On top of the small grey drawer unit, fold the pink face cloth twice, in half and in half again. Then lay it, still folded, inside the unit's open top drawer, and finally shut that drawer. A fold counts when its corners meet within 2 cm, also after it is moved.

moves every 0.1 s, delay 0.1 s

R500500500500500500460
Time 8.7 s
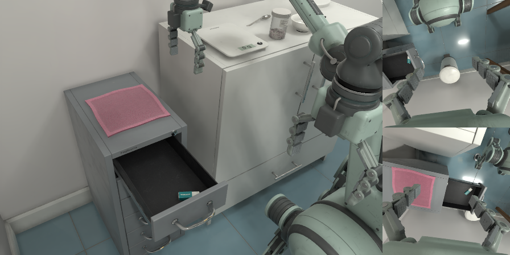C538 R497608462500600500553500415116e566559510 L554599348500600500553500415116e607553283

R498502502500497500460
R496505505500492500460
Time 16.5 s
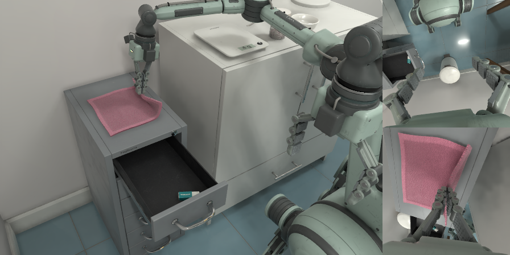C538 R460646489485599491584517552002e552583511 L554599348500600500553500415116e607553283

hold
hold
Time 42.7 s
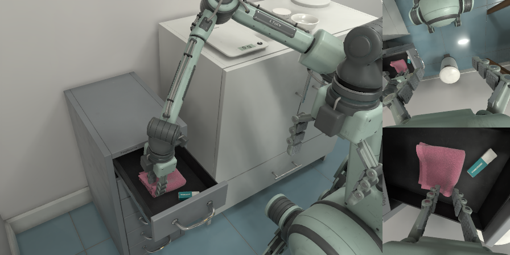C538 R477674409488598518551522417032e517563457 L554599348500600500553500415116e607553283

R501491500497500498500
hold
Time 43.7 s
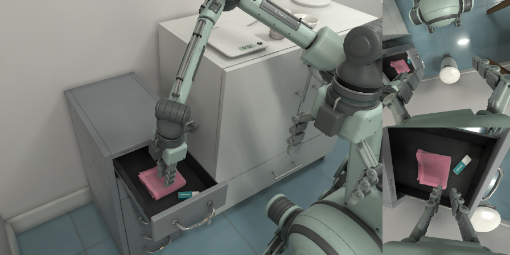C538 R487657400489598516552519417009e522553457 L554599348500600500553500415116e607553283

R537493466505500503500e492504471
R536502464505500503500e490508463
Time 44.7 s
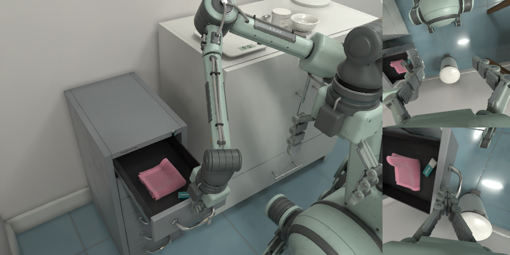C538 R504668385484595526550531419000e514566442 L554599348500600500553500415116e607553283

R471499543
R470499544502500501500
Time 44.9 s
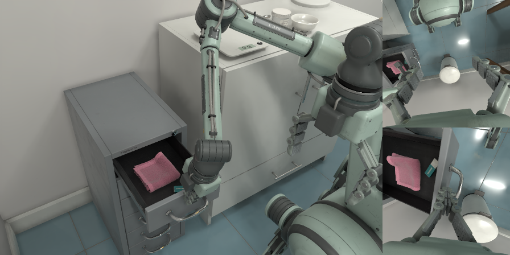C538 R497668396482595527550533420000e515566453 L554599348500600500553500415116e607553283

R470500544503500502500
R471500543503500502500
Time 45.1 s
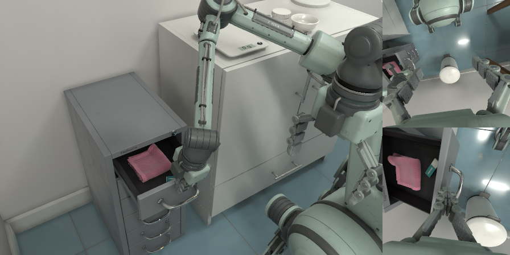C538 R491668406482594528550534420000e517567461 L554599348500600500553500415116e607553283

R471500542503500502500e509493520
R472500542504500502500e509492516
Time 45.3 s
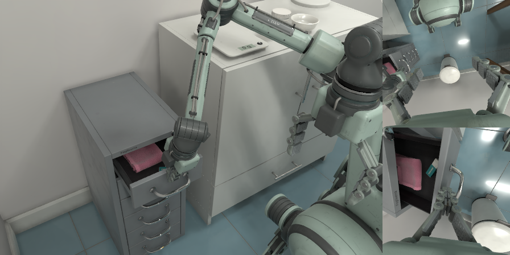C538 R486668413481594530549535421000e518567465 L554599348500600500553500415116e607553283

R475499537504500502500
R480500531503500502500
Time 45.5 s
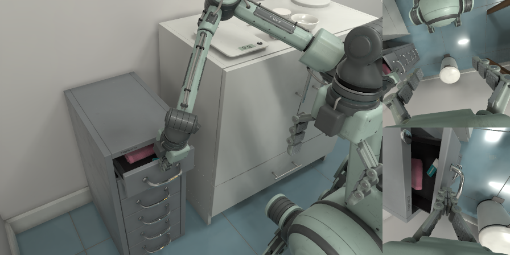C538 R480668422480593532549538422000e520565468 L554599348500600500553500415116e607553283

R485499522
R490500516
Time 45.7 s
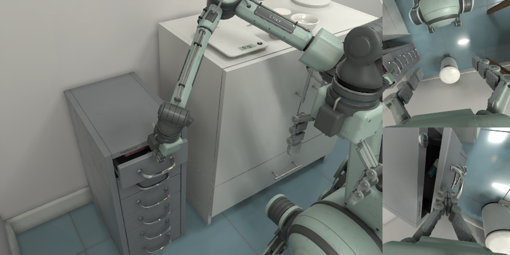C538 R476668429478592534549540422000e522566472 L554599348500600500553500415116e607553283

R491500513
R492500512
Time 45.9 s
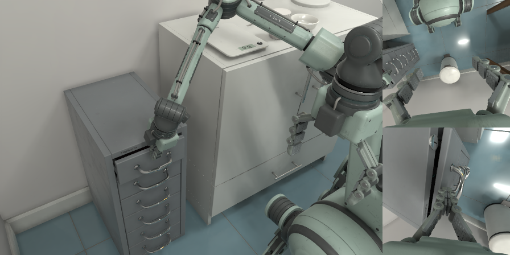C538 R473668434478591534548540422000e523567475 L554599348500600500553500415116e607553283

R496500506
hold
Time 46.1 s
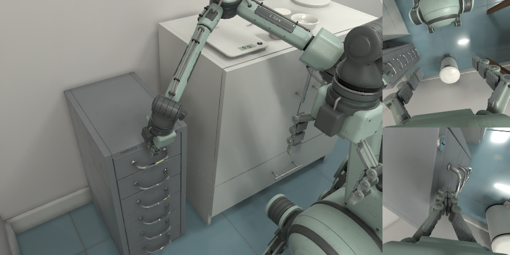C538 R472668436478591534548541423000e523567476 L554599348500600500553500415116e607553283

R500500500
hold
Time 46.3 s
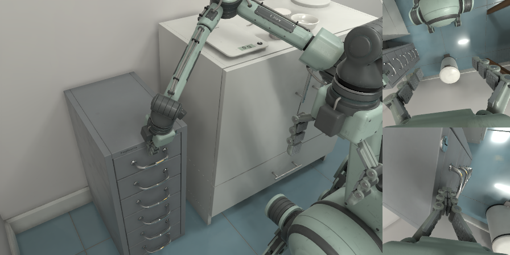C538 R472668436478591534548541423000e523567476 L554599348500600500553500415116e607553283

hold
R509496487499501499540
R517490474497500498540
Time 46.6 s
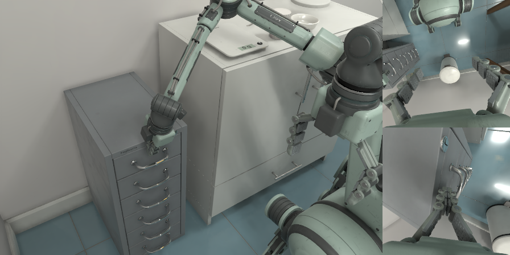C538 R472668436478591534548541422000e523567475 L554599348500600500553500415116e607553283

R519479470496500497540
R519470472495500496540
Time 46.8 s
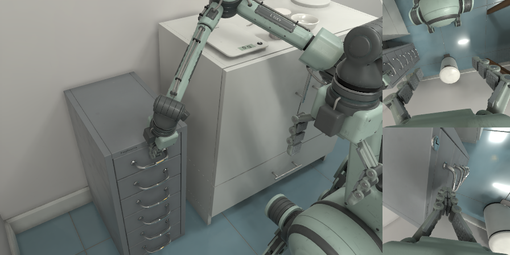C538 R475666431479592532549539422000e523566474 L554599348500600500553500415116e607553283

R518463474494500496540
R516461477494500496538
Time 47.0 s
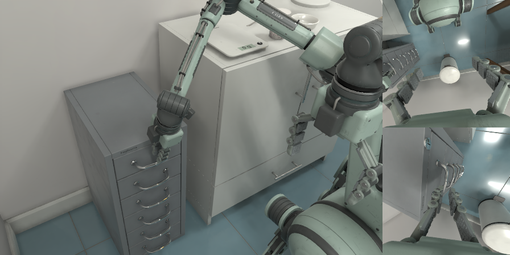C538 R479660424482594529550534420022e524563474 L554599348500600500553500415116e607553283

R512467481494500496500
R508476486496500497500
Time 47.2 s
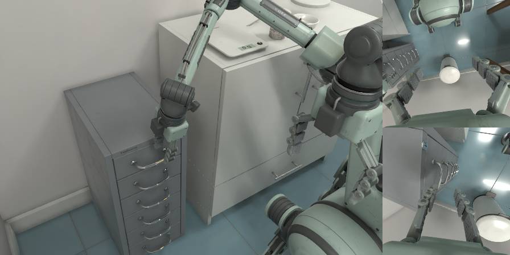C538 R483651419484596524551529419050e526560475 L554599348500600500553500415116e607553283

R504488493498500498500
hold
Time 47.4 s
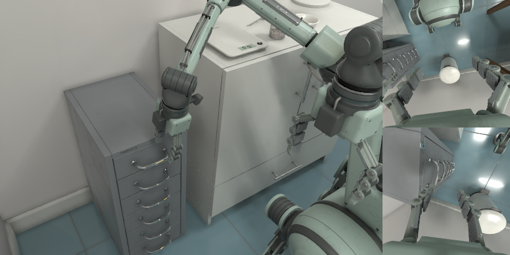C538 R485645415486597521551525418060e527558476 L554599348500600500553500415116e607553283

R500500500
hold
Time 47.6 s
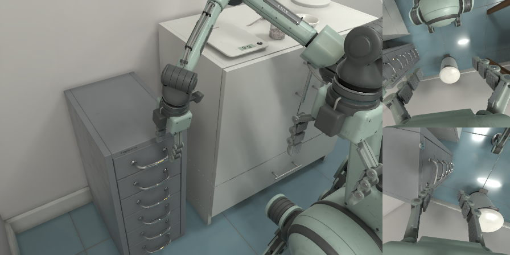C538 R485645415487597520551524418060e527558476 L554599348500600500553500415116e607553283

hold
hold
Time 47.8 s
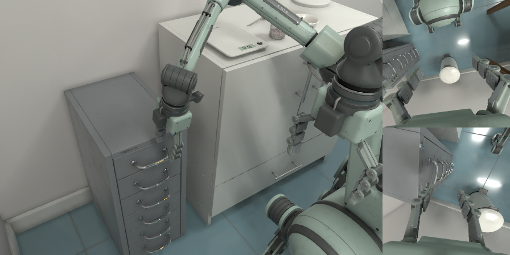C538 R485644415487597520551524418060e527558476 L554599348500600500553500415116e607553283

hold
hold
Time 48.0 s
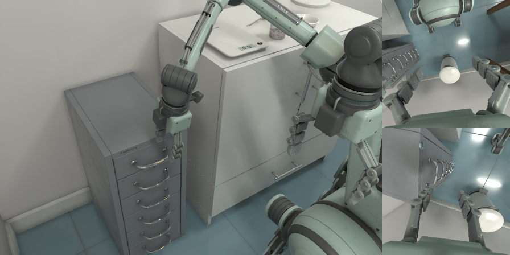C538 R485644415487597520551524418060e527558476 L554599348500600500553500415116e607553283

hold
hold
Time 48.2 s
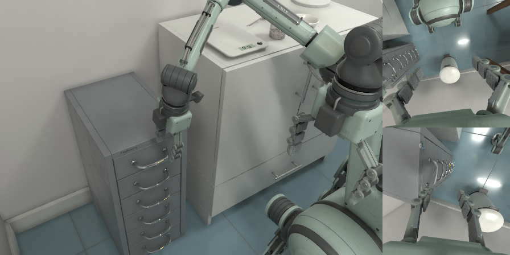C538 R485644415487597520551524418060e527558476 L554599348500600500553500415116e607553283

done
